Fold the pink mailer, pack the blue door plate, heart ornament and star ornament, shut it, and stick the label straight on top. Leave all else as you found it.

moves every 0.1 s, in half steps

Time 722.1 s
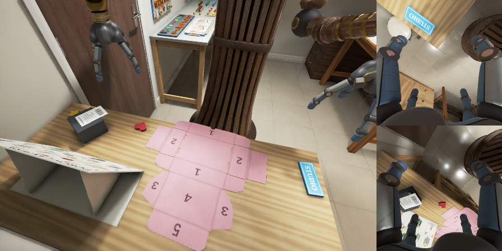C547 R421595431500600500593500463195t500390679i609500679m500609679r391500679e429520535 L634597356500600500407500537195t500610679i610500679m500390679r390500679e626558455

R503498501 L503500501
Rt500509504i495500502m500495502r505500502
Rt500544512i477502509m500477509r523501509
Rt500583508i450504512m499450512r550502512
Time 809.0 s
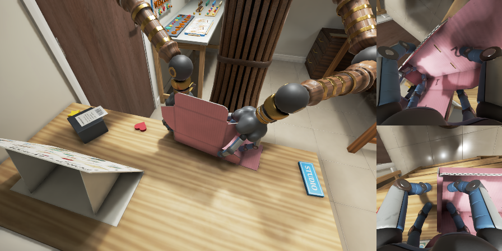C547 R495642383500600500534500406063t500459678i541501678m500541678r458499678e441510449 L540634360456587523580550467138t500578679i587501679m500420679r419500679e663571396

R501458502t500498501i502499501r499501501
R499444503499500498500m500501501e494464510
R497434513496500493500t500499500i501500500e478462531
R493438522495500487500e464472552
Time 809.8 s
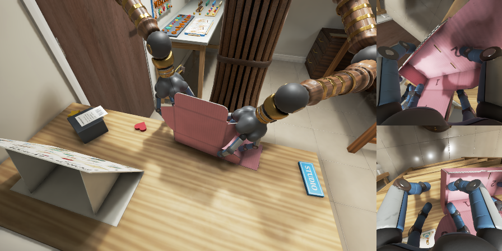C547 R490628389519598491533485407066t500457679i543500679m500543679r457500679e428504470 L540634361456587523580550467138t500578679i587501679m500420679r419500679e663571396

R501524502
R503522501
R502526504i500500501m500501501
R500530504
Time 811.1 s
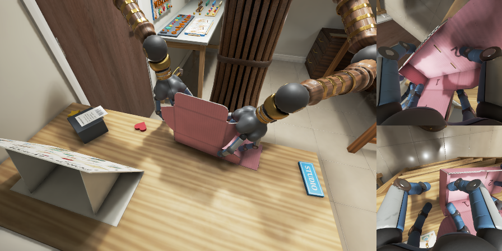C547 R490630389524596489532481407066t500457679i543500678m500543678r457500679e426509474 L540634361455587523580550467139t500579679i586501679m500419679r418500679e662571396

Ri502502504 L496490502t500512500i504499500m500490500r491500500
Rm499503503 L498486501t500511500i505499500
L498486501t500508500
Rm499504503 L503486501501500502500t500503500i501500500
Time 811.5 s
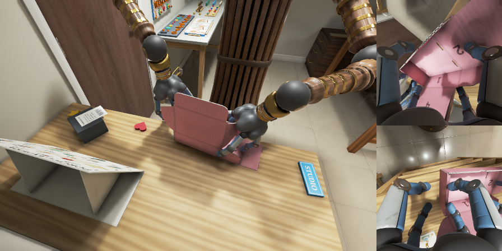C547 R490630389524596489532481407066t500457679i543500678m500543678r457500679e426509474 L539631361454586523580551468162t500592679i591500679m500410679r410500679e662571396

L515488495504502503500t500499500
Rm499504503 L529488490507504505500
L534490487510506506500
L536490486509506504500
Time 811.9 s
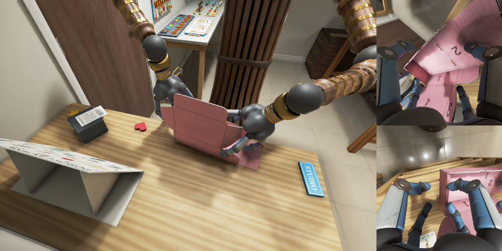C547 R490630389524596489532481407066t500457679i543500679m500543679r457500679e426509474 L543629360452584527578555468161t500591679i591500679m500410679r410500679e665571396

Ri503502503m499504503 L537490484502504490500
L534490483493502477500e498454470
Ri503502504m499505503 L529490487489504470500
L526492489488504468500
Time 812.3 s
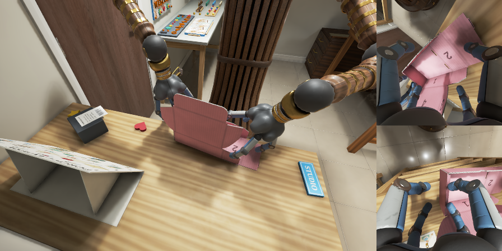C547 R490630389524596489532481407066t500457679i543500679m500543679r457500679e426509474 L552627356464589527583544465161t500591679i591500679m500410679r410500679e666564392

L522492491485504467500
Ri504502503 L520490494485504467500
Rm498505503 L521490505485502471500
L522490520483502475500t500497500i498500500m500502500r502500500
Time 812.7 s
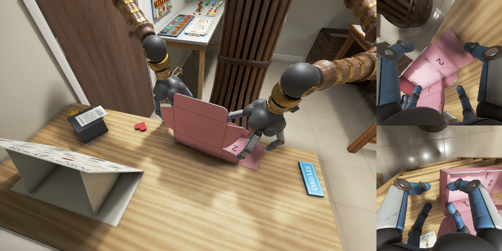C547 R490629389525596489532481407066t500457679i543500679m501543679r457500679e426509474 L557625355486597517589520459161t500591679i591500679m500410679r410500679e662555387

L526492534483502480500t500491500i492500500m500508500r508500500e505472488
L523494540485500483500t500488500i488500500m500512500r512500500
Ri504501503 L511496526489488492500i488500500m500512500r512500500
Rm497506503 L495498512496476500500t500495500i488500500m500512500r512500500
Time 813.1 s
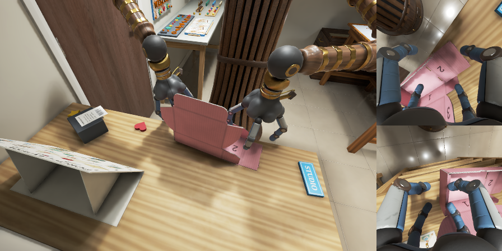C547 R490630389524596489532481407066t500457679i543500679m501543679r457500679e426509474 L562624362497600505592504461139t500579679i580500679m500421679r421500679e664551385

L487498505498468505500t500497500i488500500m500512500r512500500
L484498504499466507500t500495500i488500500m500512500r512500500
L484498504497466508500t500493500i488500500m500512500r512500500
L482498505496466506500t500491500i488500500m500512500r512500500
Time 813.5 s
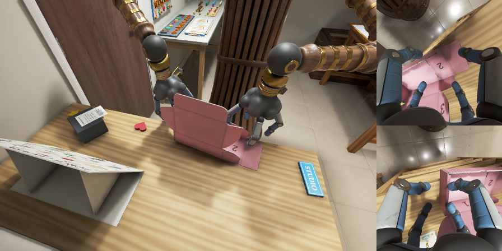C547 R490630389524596489532481407066t500457679i543500679m501543679r457500679e426509474 L558623362492600502599508485119t500574679i566500679m500435679r435500679e665555387

L480498506496466506500t500489500i488500500m500512500r512500500e496512505
L478496505496468506500t500488500i488500500m500512500r512500500
L478496505497468508500t500488500i488500500m500512500r512500500
L479498506497466508500t500488500i488500500m500512500r512500500
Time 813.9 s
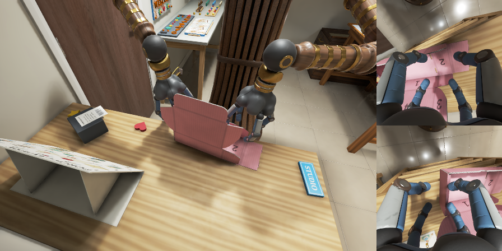C547 R490630389524596489532481407066t500457679i543500679m501543679r457500679e426509474 L553623363487599497599513510090t500559679i551500679m500449679r449500679e664558389

Rm496507503 L480500506496466506500t500488500i488500500m500512500r512500500
L480498506498470505500t500488500i487500500m500513500r513500500
Ri505501503 L480498506500480504500t500488500i493500500m500506500r506500500
L480498506501492502500t500487500i494500500m500506500r506500500
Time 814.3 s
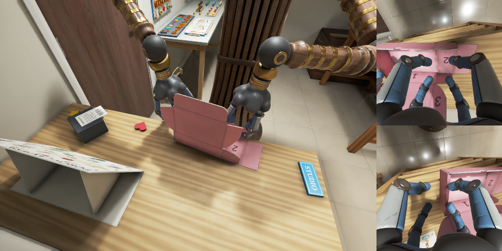C547 R490630389524596489532481407067t500457679i543500679m501543679r457500679e426509474 L549622365484599493594517531061t500544679i537500679m500463679r463500679e661563390

L480500506502498499500t500497499i494500498m500506498r506500498
L482500505504500498500t500490495i481500492m500519492r519500492e476490492
L480498506t500496500i499500500m500501500r501500500
L481498503502500499500t500492498i493500497m500507497r507500497
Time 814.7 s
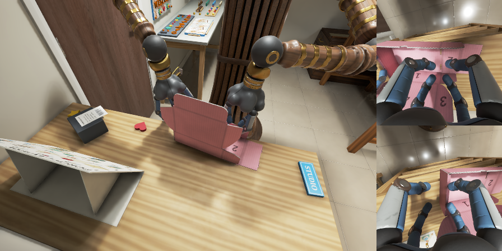C547 R490630389524596489532481407066t500457679i543500679m501543679r457500679e426509474 L544622366485599494593516532038t500533676i525500675m500475675r475500675e657561389

Rm495507503 L480500506504500498500t500487495i486500493m500515493r515500493
Ri505500504 L480500506504502498500t500503501i505500502m500495502r495500502
Rm495508503 L480500506504500498500t500506504i511500505m500488505r488500505
L480498506m500485506r485500506
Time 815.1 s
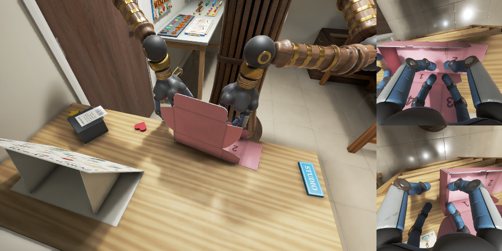C547 R490630389524596489532481407067t500457679i543500679m500543679r457500679e426509474 L540622367487599497594513532039t500532677i528500677m500473677r473500677e651561388

L482498505502500499500
L483500506504500498500
L481500507504500500500
Ri506500504 L480500506504500500500
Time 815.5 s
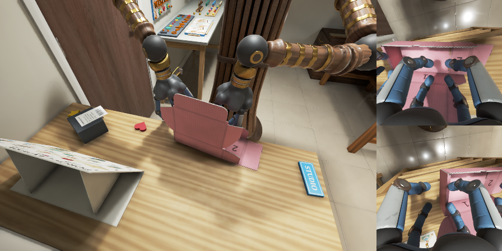C547 R490630389524596489532481407067t500457679i543500679m500543679r457500679e426509474 L536622368488599499594512533048t500534679i533500679m500466678r466500678e646560388

L481500503
L481498503502500499500
Ri506499504m495508504 L482500505504500498500e478490496
L485500505
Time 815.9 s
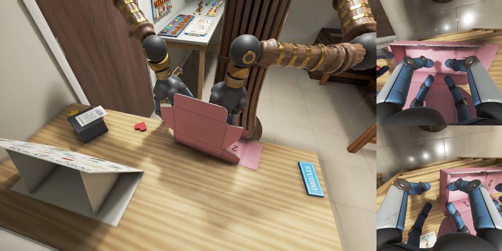C547 R490630389524596489532481407067t500457679i543500679m500543679r457500679e426509474 L531621370489599501594510533048t500534679i533500679m500466679r466500678e641559387

L484500504502500499500
L483500502504500498500
Ri507499504 L485504501
L487516500502500499500
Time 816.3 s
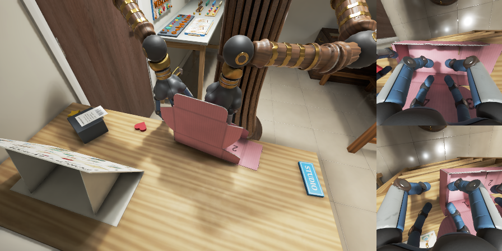C547 R490630389524596489532481407066t500457679i543500679m500543679r457500679e426509474 L527622370490599504594508533048t500534679i533500679m500466679r466500678e636558387

L487544496
L489568492
L493576495e488526515
Rm494509503 L499572498e494524514
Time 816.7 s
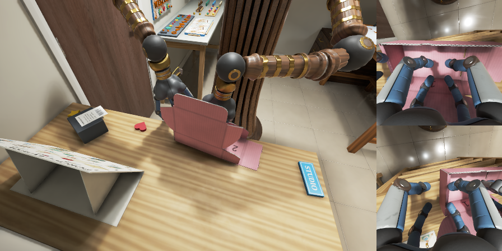C547 R490630389524596489532481407066t500457679i543500679m500543679r457500679e426509474 L525634369491599505594507533048t500534679i533500679m500466679r466500678e633562390

L504558498499500503500e502524513
L504546500502500504500
Rm494509504 L504532498
L502526499499500503500
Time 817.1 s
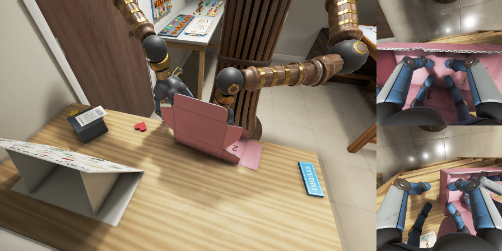C547 R490630389524596489532481407067t500457679i543501679m500543679r457500679e426509474 L525643369490599506594508533046t500532678i533500679m500466679r467499678e633566392

Ri508498504 L500528500
Lt500502501
Ri509498504 L499526498t500503502r499502501
Li499500500m500501500
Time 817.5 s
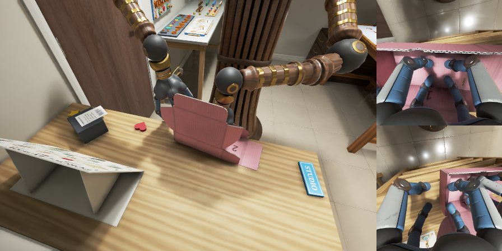C547 R490630389524596488532481407067t500457679i542501679m500543679r457500679e426510474 L525643369490599505594507534046t500532677i533500679m500466679r467499677e632566392

R503530501i509498504 Lt500499500i494500498m500505498r503501499
R504510503504502507500i509497504e510488479 Lt500495499i489500496m500510496r509501497e508514507
R502492504i510497504m495509503e505472488 Lt500493498i488500495m500512495r511501496
R494480505496502509500 Li491500496m500509496r509501497
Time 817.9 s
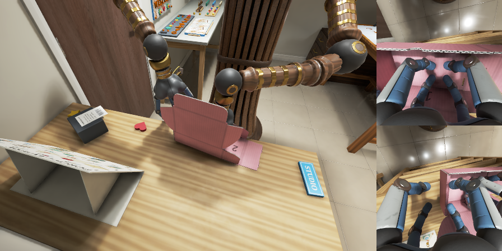C547 R490629390523597489532482407073t500457679i549499682m496550682r457500679e426508473 L525644369491599505594507534032t500526674i524500675m500475675r474499675e632566392

R484472508487502514500i497501498m502497498 Lt500499501i497500498m500504498r504501499
R468476516478502518500i493502497m504493497 Lt500504503i503500501m500498501r498500502
R455482518474502520500i493502497m504493497 Lt500506504i506500503m500495503r495500503
R446488516472502519500 Lt500507504i507500503m500493503r493500503
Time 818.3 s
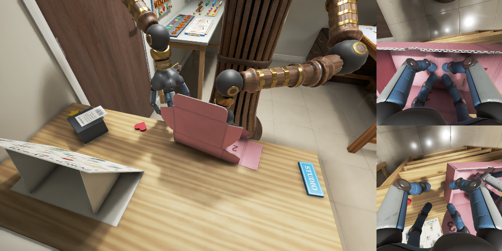C547 R482624391512596474533472410069t500457679i545500680m499545679r457500679e424500481 L525645369490599505594508534027t500523673i523500675m500477675r478500674e633566392

R442490514472502519500e480506562 Lt500508505i506500503m500494503r492500504
R444492508475502517500m501499500 Lt500508505i505500502m500495502r491500504
R444494495479502515500 Lt500508505i504500501
R442498465487500509500 Li503500501m500497501r491500504
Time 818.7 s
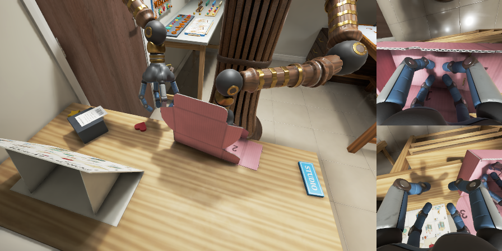C547 R469622392499590457536460416067t500457679i544500679m500544679r457500679e419502494 L525644368490599505594508533034t500524673i530500677m500470677r476500674e633567392

R444500439496500505500e509496469 Lt500508505i502500501
R471500425e517488440
R501500428
R533498445
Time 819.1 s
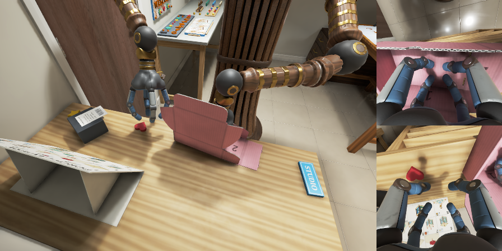C547 R462622377498589455537459417067t500457679i544500679m500544679r457500679e422501485 L525644368490599505594508533036t500525674i531500678m500469678r475501674e633566392

R554498470
R553498502 Li501500500
R542498526e497512504 Lr492499504
R535500543e494508514
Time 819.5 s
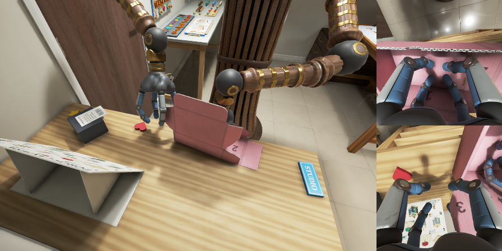C547 R472622376498589455537459417067t500457679i544500679m500544679r457500679e423505481 L525644368490599505594508533036t500525674i531500678m500469678r475501674e633566392

R536502549e493512517
R538500544e494514514
R543500536e499516503
R551500521e504518487
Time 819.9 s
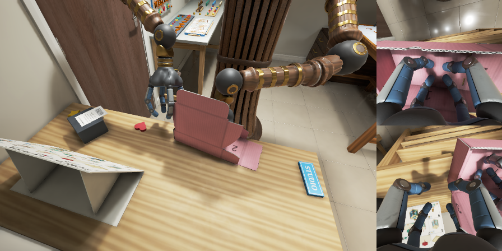C547 R478622384498589455536459416067t500457679i544500679m498544679r457500679e422507485 L525644369490599504594508533036t500524674i531500678m500469678r475500675e633567392

R557500507m504499500e508524476
R558500491m506500500e512522462
R553500475e518514448
R543500465m504502501
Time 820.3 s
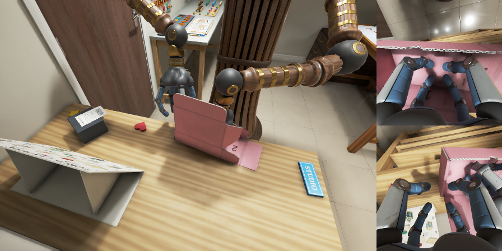C547 R490622384498589455536459416064t500457679i544500679m500541678r457500679e424511478 L525644369490599504594508533036t500525674i532500678m500469678r475500675e633567392

R533500463m503503501
R520498478m501504501
R512496501
R505490531
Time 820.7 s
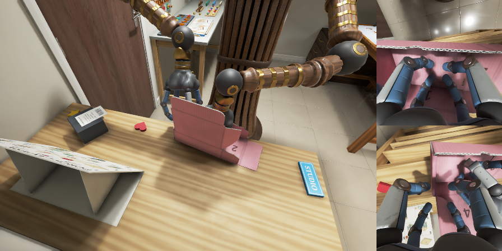C547 R495622379498589455537459417066t500457679i544500679m503542679r457500679e427512473 L525644369490599505594508533036t500525674i532500678m500469678r475500675e633567392

R500486556m499503501
R495484570m498503501e480486548
R493484571m498501500e481484550
R496490545m498499499e489488530
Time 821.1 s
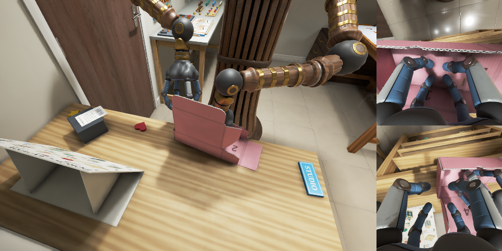C547 R494619391498589455537459417069t500457679i544500679m501545680r457500679e423510483 L525644369490599505594508533036t500525674i532500678m500469678r475500675e633566392

R501498515
hold
R504500498
hold
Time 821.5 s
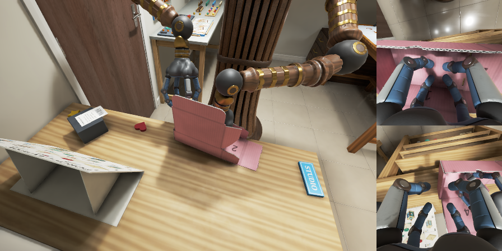C547 R494618395498589455537459417067t500457679i544500679m500544679r457500679e422509484 L525644369490599505594508533036t500525674i532500678m500469678r475500675e633566392

Li501500501
L502514504500500500500
L500500504495502489500
L496488509491502482500m500499500
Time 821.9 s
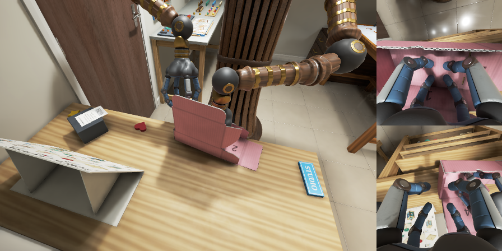C547 R493618395498589455537459417067t500457679i544500679m500544679r457500679e422509484 L525644369496600502595503532041t500529677i532500679m500469678r471500677e630565391

L482484518494496488500
L472486525497486495500t500503501i501500500m500498501r497500501
L472492528499476498500
L477496525498470501500
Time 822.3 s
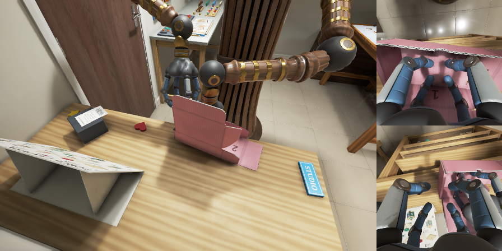C547 R493618395498589455537459417067t500457679i544500679m500544679r457500679e422509484 L519642374500600500590500544047t500533679i533500679m500467679r467500679e622563392

L489500519498466501500e488508506
L499498512500474500500
L504494500501496502500
L505492493501514502500
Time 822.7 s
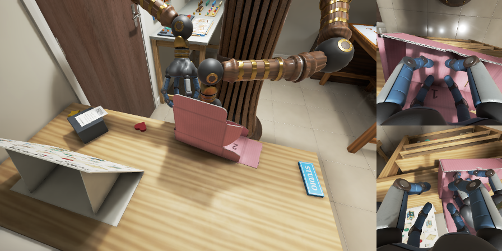C547 R494618395498589455537459417067t500457679i544500679m500544679r457500679e422509484 L518641375500600500584500554047t500534679i533500679m500467679r467500679e621564393

hold
hold
hold
L504500503t500504500i504500500m500496500r496500500
L504502503500496500500t500510500i510500500m500490500r490500500
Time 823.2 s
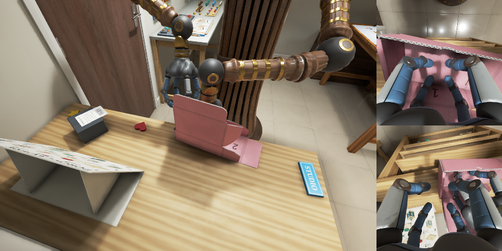C547 R493618395498589455537459417067t500457679i544500679m500544679r457500679e422509484 L518641375500600500586500552051t500536679i535500679m500465679r465500679e622564392

L503504501t500514500i514500500m500486500r486500500
L503504501500496500500
L503504501500494500500
L504504503498494501500t500503500m500495500
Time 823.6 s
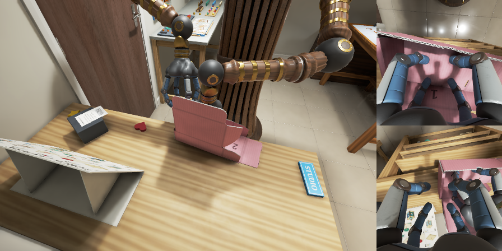C547 R494618395498589455537459417067t500457679i544500679m500544679r457500679e422509484 L519642374500600500584500555074t500547679i548500679m501454679r452500679e622565393

L504504503498494501500m499496500
L504506503500494500500
L503506501500494500500t500502501m499496500
hold
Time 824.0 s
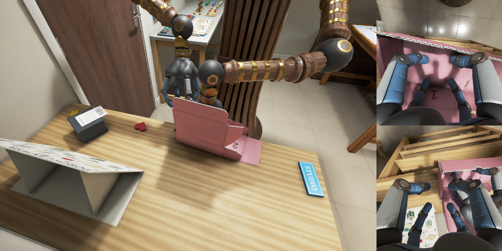C547 R494618395498589455537459417067t500457679i544500679m500544679r457500679e422509484 L519642375500600500582500557076t500548679i548500679m501452679r452500679e621565393

hold
L503506501501496502500t500502500m498497500
hold
hold
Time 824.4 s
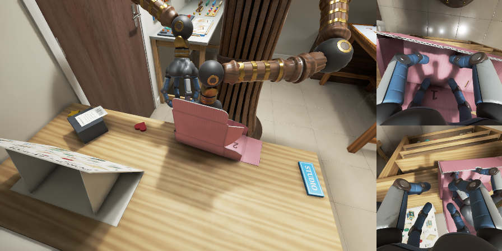C547 R494618395498589455537459417067t500457679i544500679m500544679r457500679e422509484 L519642375500600501582500558076t500548679i548500679m501452679r452500679e621565393

L504504503498498501500
L504504503498494501500
L504504503498490501500
L505504504498488501500m499496501
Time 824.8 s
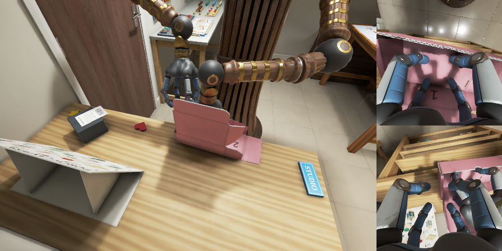C547 R494618395498589455537459417067t500457679i544500679m500544679r457500679e422509484 L519642375500600500579500561076t500548679i548500679m500452679r452500679e621565393

L503504505499486503500
L502504504501486502500
L502504504500486500500
L504504503498490501500
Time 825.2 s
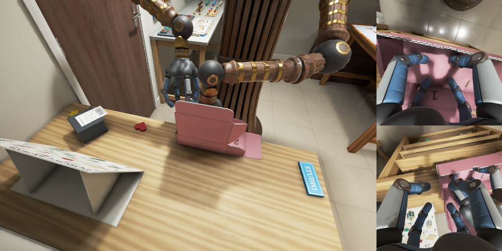C547 R494618395498589455537459417067t500457679i544500679m500544679r457500679e422509484 L519643375501600500574499568078t500548679i548500679m500451679r452500679e621566394

L504504503
Lm499498500
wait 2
L503502501499510503500t500496500i495500500m500505500r505500500
L505502497499522503500m500506500e501490493
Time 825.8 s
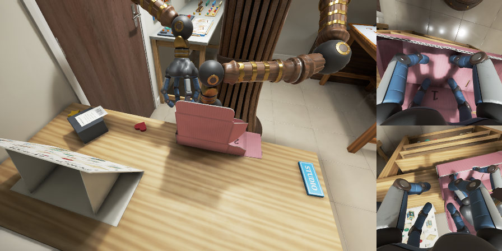C547 R494618395498589455537459417067t500457679i544500679m500544679r457500679e422509484 L519643375500600500575500566077t500548679i547500679m499451679r453500679e622567394

L507498496498526501500t500495500i495500500
L512492496499524503500t500496499i494500498m501507498r506500498
L529490496502514508500t500486495i479500492m501521492r520500492
Rt500502500i497500500m500498500r503500500 L543482492503504510500t500498499i497500499m500504498r503500499
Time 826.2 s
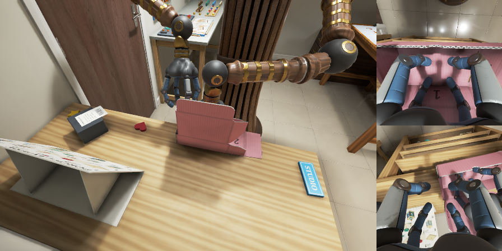C547 R493618395498589455537459417067t500457679i544500679m500544679r457500679e422509484 L522642374497600500585502553057t500539677i537500676m500463677r463500676e627566392

R505498502509496500500t500504500i495500500m500492500r505500500 L531460495502500504500t500492498i490500497m500511496r510500497
R508498503519492502500t500504500i495500500m500490500r505500500 L513434504500500496500t500506503i511500504m500490504r490500504e497468481
R509496504526490502500t500504500i494500500m500495500r505500500 L511416517498500492500r492500504e491456478
R514494506531490500500t500504500i494500500m500496500r505500500 L522414525497500495500e506464481
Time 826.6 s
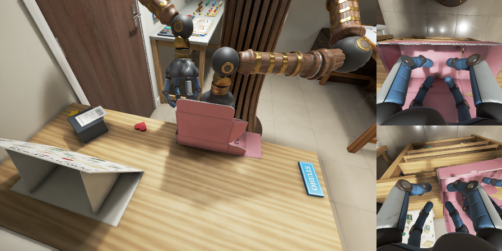C547 R495619396499594466541469414055t500461679i538500679m500536679r462500679e425501477 L527630374498600500585502553058t500540678i538500677m500462677r462500678e632561389

R518492504534488501500t500504500 L543436523492502502500
R522492504532488502500i496500499m500496499r504500499 L565466514483502511500i501500501r499500500
R522494504532488502500t500508497i487500495m500486495r513500495 L585486504477502516500
R525496501532488502500t500501500i497500499m500498499r503500499e540490437 L597494496475502517500e629524520
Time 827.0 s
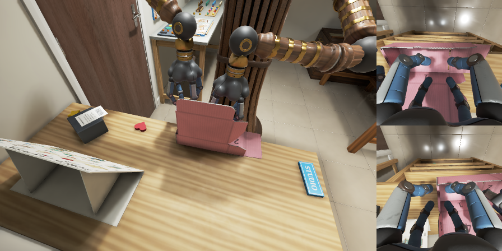C547 R498618397501599489549490413044t500467678i531500678m500530677r469500678e433492464 L539621377491599488585514550063t500542679i542500679m500459679r459500679e649563389

R543502483521492503500i503500501m500504501r497500501e543506431 L598498490473502518500e633520529
R561508466510496502500m500507503e546524427 L594500490473502518500e630520539
R569514456504500500500t500499501e549532428 L581500492475502517500
R566516444e550532432 L563498492479502515500
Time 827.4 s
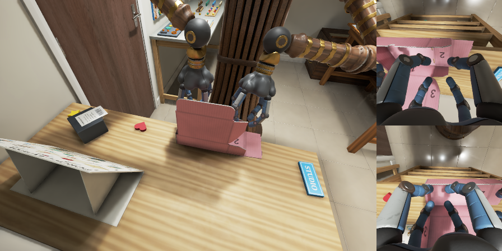C547 R510619391500600500552500415048t500466679i533500678m500533679r467500678e442495450 L558620374477592469582536544063t500542679i542500679m500459679r459500679e678567397

R543520435e543536444 L532498493487502509500
R514524430497500499500e533544459 L504500491
R495544446497500495500e514550479 L488500490
R488564472497500490500e496562497 L485500488e490500494
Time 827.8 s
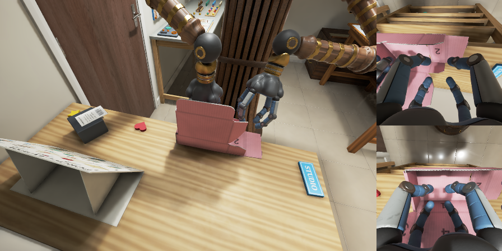C547 R515626377502600500552499415048t500466679i534500679m500534679r467500678e449503441 L561620371473589464581542541063t500542679i542500679m500459679r459500679e684568400

R486572494496500488500e487564509 L486500487
R484568504495500489500 L487498484
R488556506495500491500 L489500474
R491544505495500491500 L490502463
